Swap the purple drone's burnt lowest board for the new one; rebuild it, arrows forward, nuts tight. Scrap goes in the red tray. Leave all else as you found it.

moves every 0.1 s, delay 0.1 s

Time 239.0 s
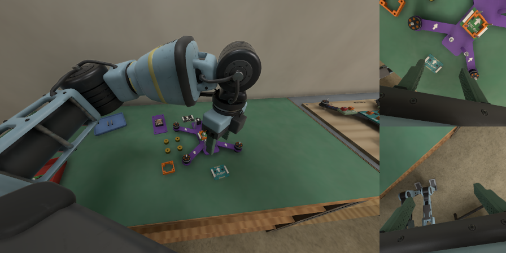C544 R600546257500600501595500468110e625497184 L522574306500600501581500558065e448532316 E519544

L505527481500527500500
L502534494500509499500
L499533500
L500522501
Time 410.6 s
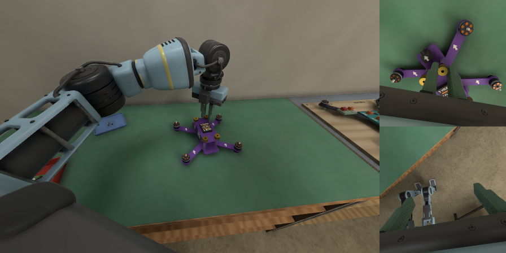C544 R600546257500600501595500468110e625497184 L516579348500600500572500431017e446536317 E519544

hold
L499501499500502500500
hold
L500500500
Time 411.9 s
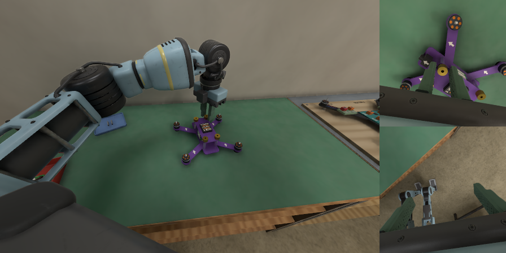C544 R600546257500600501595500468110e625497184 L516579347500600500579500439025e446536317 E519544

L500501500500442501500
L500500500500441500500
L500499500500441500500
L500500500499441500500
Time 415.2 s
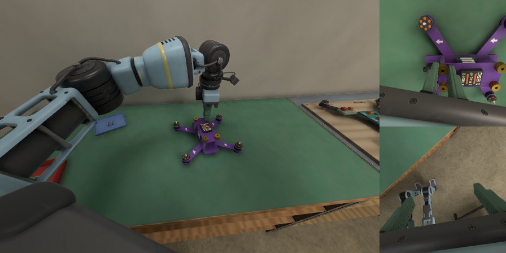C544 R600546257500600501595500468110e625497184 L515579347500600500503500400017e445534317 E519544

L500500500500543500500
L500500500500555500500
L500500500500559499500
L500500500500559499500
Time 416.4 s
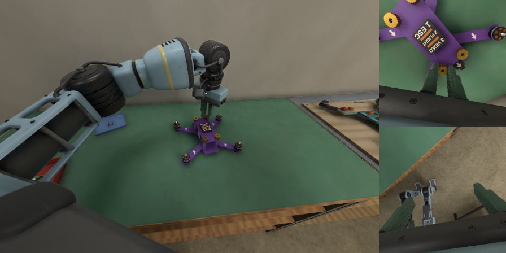C544 R600546257500600501595500468110e625497184 L515580348500600500438500579017e446535317 E519544

L500500500500559499500
L500500500500559499500
L500500500500559499500
L500500500500559499500
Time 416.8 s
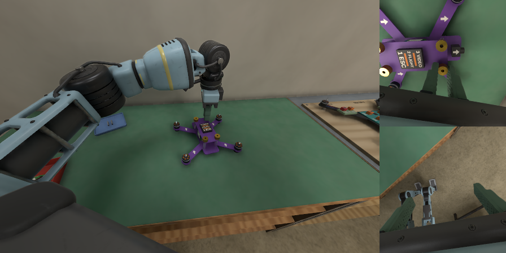C544 R600547257500600501595500468110e626497184 L516580347500600500521500598017e446536317 E519544

L500500500500559500500
L500500500501559500500
L500500500501559499500
L500500500500559499500
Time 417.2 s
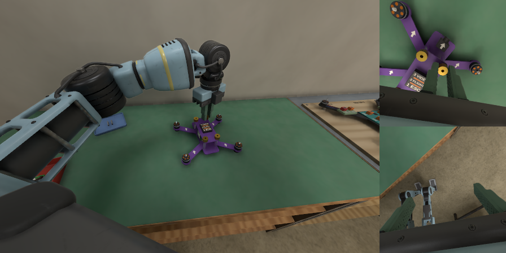C544 R600547257500600501595500468110e625497184 L516580347500600500589500546017e446536317 E519544

L500500500500559499500
L500500500500559499500
L500500500500559499500
L500500500500559499500
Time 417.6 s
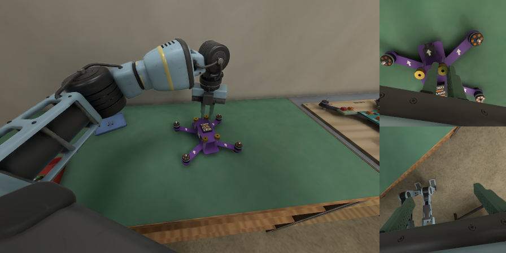C544 R600547257500600501595500468110e626497184 L515580347500600500592500461017e446537317 E519544

L500500500500558499500
L500500500500539500500
L500500500500516500500
hold
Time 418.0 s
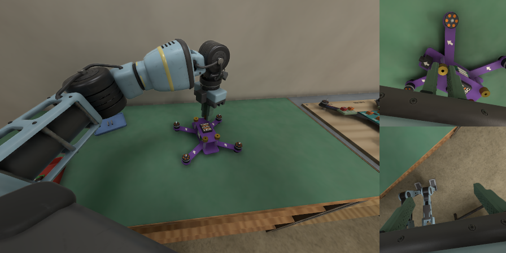C544 R600547257500600501595500468110e626497184 L515580347500600500556500417017e446537317 E519544

hold
L500500500500500500510
L500500500500500500508
hold
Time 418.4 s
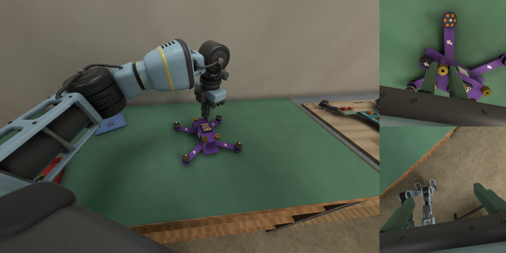C544 R600547257500600501595500468110e626497184 L515580347500600500556500417025e446537317 E519544

hold
L500500500500498500500
L500500500500480500500
L500500500500457500500e499496500
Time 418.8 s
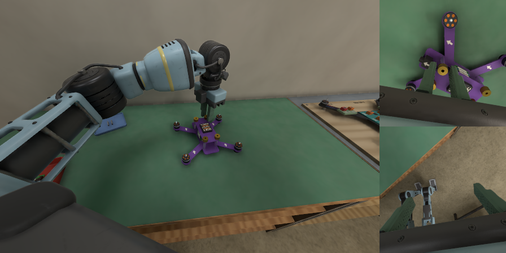C544 R600547257500600501595500468110e626497184 L515580347500600500565500424025e446537317 E519544

L500500500500444500500
L500500500500441500500
L500501500500441500500
L500500500499441501500
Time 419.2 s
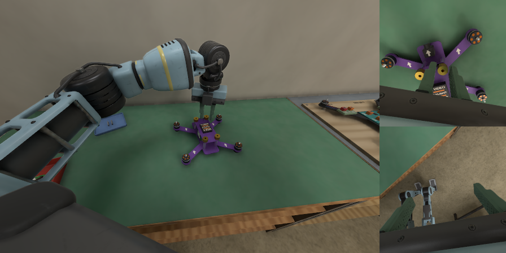C544 R600547257500600501595500468110e626497184 L516580347500600500600500499025e446536317 E519544

L500500500499441501500
L500500500500441500500
L500500500500441500500
L500500500500441500500
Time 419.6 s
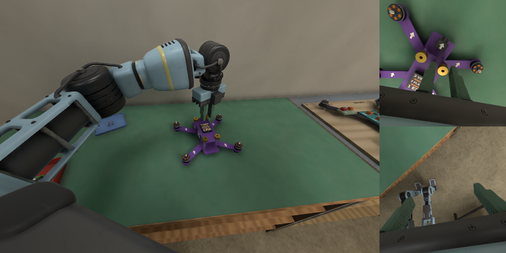C544 R600547257500600501595500468110e626497184 L515580347500600500564500577025e446537317 E519544

L500500500500441501500
L500500500500441501500
L500500500500441500500e499496500
L500500500500440500500
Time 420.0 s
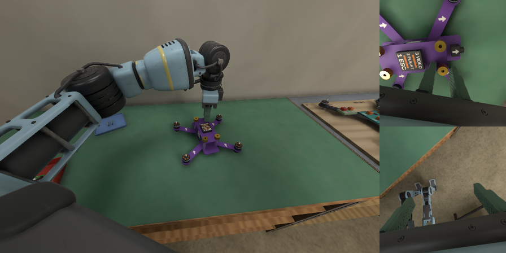C544 R600547257500600501595500468110e625497184 L515580347500600500482500598025e446536317 E519544

L500500500500441500500
L500500500499441500500
L500500500499441500500
L499500500500441501500
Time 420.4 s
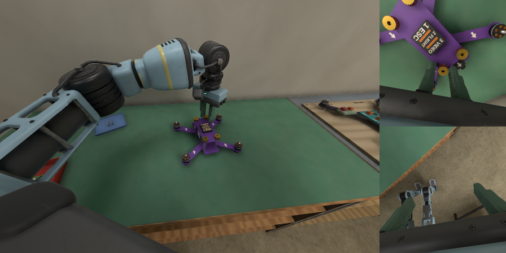C544 R600547257500600501595500468110e626497184 L516580347501600500412501548025e445536317 E519544

L500500500500441501500
L500500500500441501500
L500500500499441500500
L500500500500441500500
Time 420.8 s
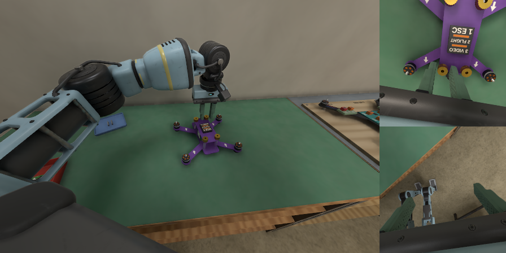C544 R600547257500600501595500468110e625497184 L515580347500600500407500464025e446535317 E519544

L500500500500440501500
L500500500499440501500e500494499
L500500500499441500500
L500499500500443500500
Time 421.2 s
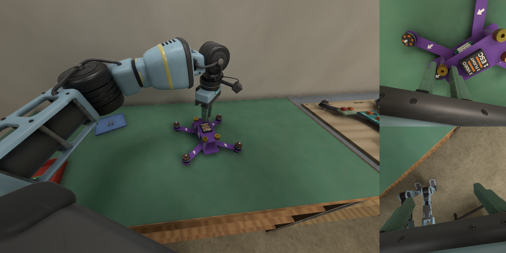C544 R600547257500600501595500468110e625497184 L515580348500600500469500405025e445534317 E519544

L500500500500461501500
L500500500500483500500
hold
hold
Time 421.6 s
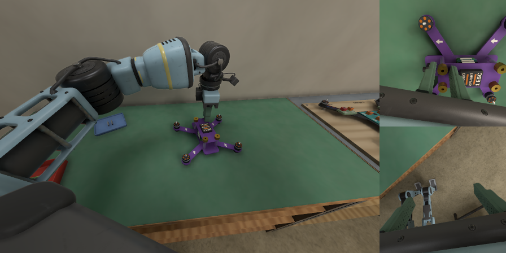C544 R600547257500600501595500468110e626497184 L515580347500600500505500400025e445534317 E519544

L500500500500501500489
hold
hold
hold
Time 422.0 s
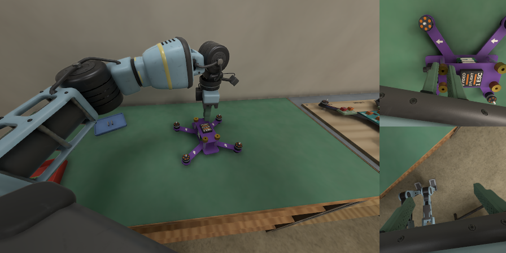C544 R600547257500600501595500468110e626497184 L515580347500600500504500400016e445534317 E519544

L500500500500502500500
L500500500500520500496
L500500500500543500500
L500500500500555500500
L500500500500558500500
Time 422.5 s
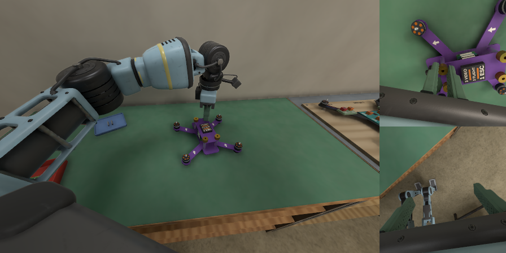C544 R600547257500600501595500468110e626497184 L515580347500600500463500407016e446534317 E519544

L500500500500559499500
L500500500500559499500
L500500500501559499500
L500500500501559499500
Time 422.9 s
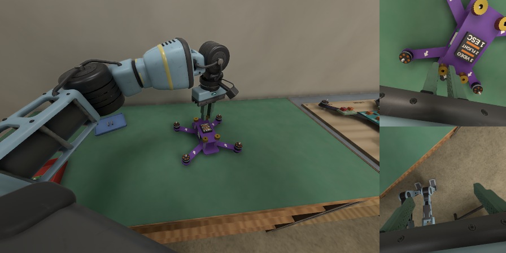C544 R600547257500600501595500468110e626497184 L515580347500600500405500469016e446535317 E519544

L500500500500560499500
L500500500500559499500
L500500500500559499500
L500500500500560499500
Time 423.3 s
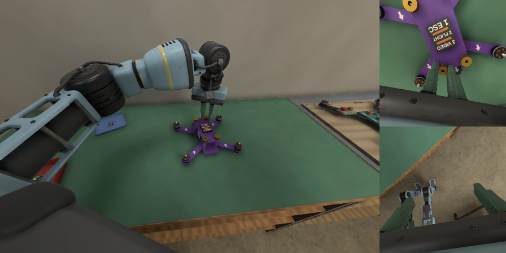C544 R600547257500600501595500468110e626497184 L515580348500600500416500554016e446536317 E519544

L500500500500560499500
L500500500500559499500
L500500500500559499500
L500500500500559499500
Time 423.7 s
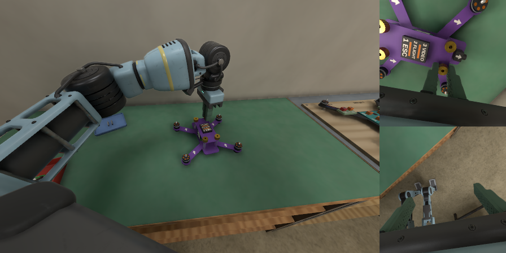C544 R600547257500600501595500468110e626497184 L516580347499600500488500599016e446536317 E519544

L500500500500559499500
L500500500500559499500
L500500500500559499500
L500500500500559499500
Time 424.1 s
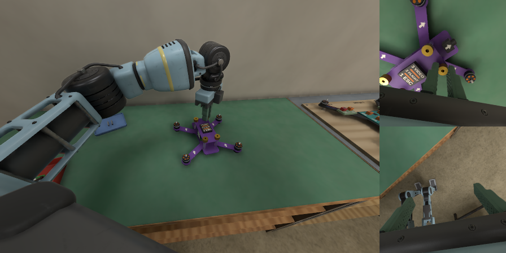C544 R600547257500600501595500468110e626497184 L516580347500600500569500572016e446537317 E519544

L500500500500559499500
L500500501500559499500
L500500501500559499500
L500500500501559499500
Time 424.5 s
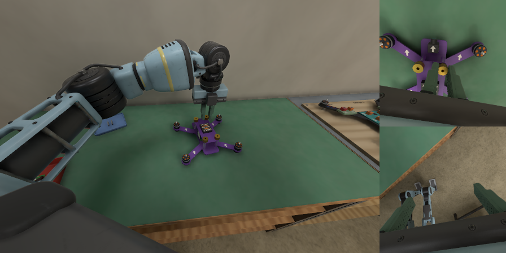C544 R600547257500600501595500468110e626497184 L515580348500600500600500492016e446538317 E519544

L500500500501560499500
L500500500500558499500e499496500
L500500500500539500500
L500500500500516500500
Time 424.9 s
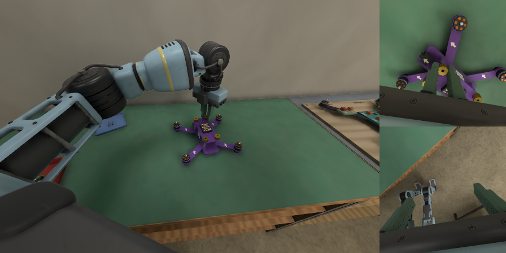C544 R600547257500600501595500468110e626497184 L515580347500600500561500420016e446536317 E519544

hold
hold
L500500500500500500510
L500500500500500500509
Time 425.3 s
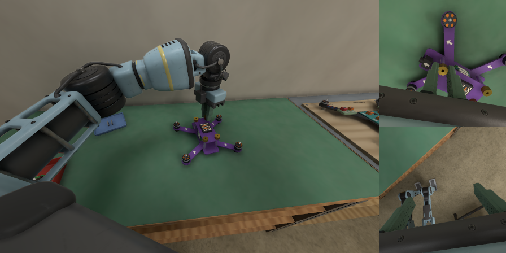C544 R600547257500600501595500468110e626497184 L515580347500600500555500417019e446536317 E519544

L500500500500498500500
L500500500500480500500
L500500500500457500500
L500500500500444500500
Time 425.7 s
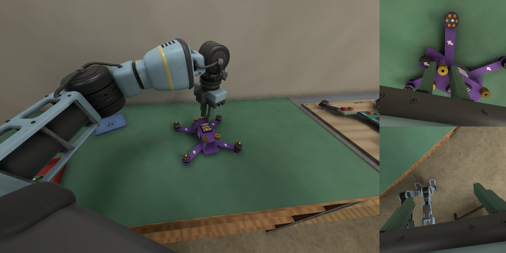C544 R600547257500600501595500468110e626497184 L515580347500600500571500430025e446536317 E519544

L500500500500441500500
L500500500500441500500
L500500500499441500500
L500500500499441500500
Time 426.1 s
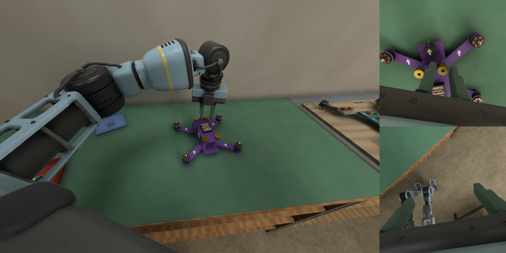C544 R600547257500600501595500468110e626497184 L515580347500600500600500510025e446536317 E519544

L500500500500441501500
L500500500500441501500
L500500500500440500500
L500500500500441500500
